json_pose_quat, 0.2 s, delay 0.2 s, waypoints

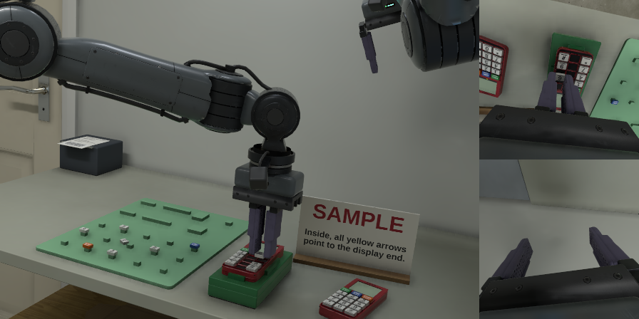R 595 -187 364, 30 -30 -91, -11 93 -34, 94. L 261 -66 73, -1 0 -100, 1 100 0, 14. Base. Camera -502 -337 406, 90 38 -24, 40 -91 8
{"right": {"position": [0.595, -0.187, 0.364], "rotation": [0.140, -0.078, 0.973, -0.164], "gripper": 0.094}, "left": {"position": [0.261, -0.066, 0.073], "rotation": [0.003, -0.006, -1.000, 0.001], "gripper": 0.014}, "base": [0.000, 0.000, 0.000]}

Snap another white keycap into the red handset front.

{"left": {"position": [0.261, -0.066, 0.070], "rotation": [0.000, -0.003, -1.000, 0.001], "gripper": 0.009}}
